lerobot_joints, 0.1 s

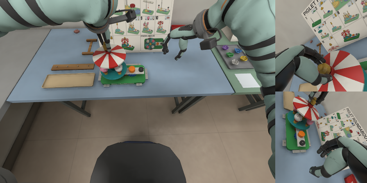R joints 73 54 -25 118 110 -109 58, 513 -120 179, 0 0 -100, 71 71 0, 35, tips 12 15 105, 20 63 105, 5 63 105. L joints 109 56 -69 113 119 -136 157, 543 127 191, 1 0 -100, -86 -51 -1, 31, tips 13 -17 105, 20 -61 106, 5 -61 105. Torso joints 135. Base. Head 1 46. Camera 213 2 440, 47 1 -88, 2 -100 0
{"right_j1.pos": 72.7, "right_j2.pos": 54.4, "right_j3.pos": -24.7, "right_j4.pos": 118.3, "right_j5.pos": 109.6, "right_j6.pos": -109.2, "right_j7.pos": 57.5, "right_grip.pos": 44, "right_thumb_x.pos": 12.5, "right_thumb_y.pos": 15.3, "right_thumb_z.pos": 104.5, "right_index_x.pos": 19.9, "right_index_y.pos": 63.3, "right_index_z.pos": 105.3, "right_middle_x.pos": 5.5, "right_middle_y.pos": 63.1, "right_middle_z.pos": 105.1, "left_j1.pos": 109.1, "left_j2.pos": 56.2, "left_j3.pos": -69.0, "left_j4.pos": 113.2, "left_j5.pos": 119.3, "left_j6.pos": -135.5, "left_j7.pos": 156.9, "left_grip.pos": 38, "left_thumb_x.pos": 12.9, "left_thumb_y.pos": -17.2, "left_thumb_z.pos": 104.7, "left_index_x.pos": 19.8, "left_index_y.pos": -60.9, "left_index_z.pos": 105.6, "left_middle_x.pos": 5.2, "left_middle_y.pos": -60.8, "left_middle_z.pos": 104.9, "t1.pos": 134.5, "forward.pos": 0.0, "left.pos": 0.0, "turn_left.pos": 0.0, "pan.pos": 1.0, "tilt.pos": 46.0}

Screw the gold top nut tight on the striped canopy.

{"right_j1.pos": 72.7, "right_j2.pos": 54.4, "right_j3.pos": -24.7, "right_j4.pos": 118.3, "right_j5.pos": 109.6, "right_j6.pos": -109.2, "right_j7.pos": 57.6, "right_grip.pos": 44, "right_thumb_x.pos": 12.4, "right_thumb_y.pos": 15.4, "right_thumb_z.pos": 104.5, "right_index_x.pos": 19.9, "right_index_y.pos": 62.6, "right_index_z.pos": 105.3, "right_middle_x.pos": 5.0, "right_middle_y.pos": 63.0, "right_middle_z.pos": 105.3, "left_j1.pos": 108.9, "left_j2.pos": 56.6, "left_j3.pos": -68.5, "left_j4.pos": 113.1, "left_j5.pos": 119.7, "left_j6.pos": -135.2, "left_j7.pos": 156.4, "left_grip.pos": 25, "left_thumb_x.pos": 13.0, "left_thumb_y.pos": -23.4, "left_thumb_z.pos": 104.7, "left_index_x.pos": 19.8, "left_index_y.pos": -54.6, "left_index_z.pos": 105.6, "left_middle_x.pos": 5.2, "left_middle_y.pos": -56.2, "left_middle_z.pos": 105.5, "t1.pos": 134.6, "forward.pos": 0.0, "left.pos": -0.1, "turn_left.pos": 0.0, "pan.pos": 1.0, "tilt.pos": 46.0}
